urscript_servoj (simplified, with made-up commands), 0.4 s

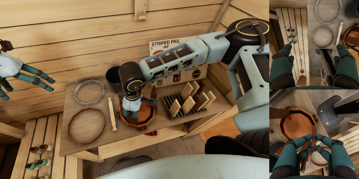R joints 99 34 -106 126 -90 77 122, 331 -67 999, -2 0 -100, -86 50 2, 5, tips 19 -10 130, 19 11 131, -19 11 130, -19 -10 130. L joints 116 62 -100 110 106 -98 137, 435 265 1153, 0 0 -100, 0 -100 0, 112, tips 19 66 131, 19 -66 131, -19 -66 131, -19 66 131. Torso joints 772. Base. Head -15 54. Camera 124 -18 1462, 56 -15 -81, -26 -96 0
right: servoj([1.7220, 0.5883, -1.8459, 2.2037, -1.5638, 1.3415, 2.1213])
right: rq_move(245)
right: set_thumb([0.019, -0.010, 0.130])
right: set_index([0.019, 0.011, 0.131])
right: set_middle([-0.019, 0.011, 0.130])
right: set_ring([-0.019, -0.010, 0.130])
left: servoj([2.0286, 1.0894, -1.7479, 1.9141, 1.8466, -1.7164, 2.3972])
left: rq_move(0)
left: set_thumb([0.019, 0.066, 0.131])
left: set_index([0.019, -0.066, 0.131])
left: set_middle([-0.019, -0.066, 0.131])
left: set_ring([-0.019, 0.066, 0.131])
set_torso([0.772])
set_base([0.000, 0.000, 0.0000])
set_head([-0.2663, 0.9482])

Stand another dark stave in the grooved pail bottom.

right: servoj([1.7049, 0.5928, -1.8594, 2.2056, -1.5925, 1.3207, 2.1264])
right: rq_move(255)
right: set_thumb([0.019, 0.004, 0.123])
right: set_index([0.019, -0.012, 0.118])
right: set_middle([-0.019, -0.010, 0.119])
right: set_ring([-0.019, 0.009, 0.119])
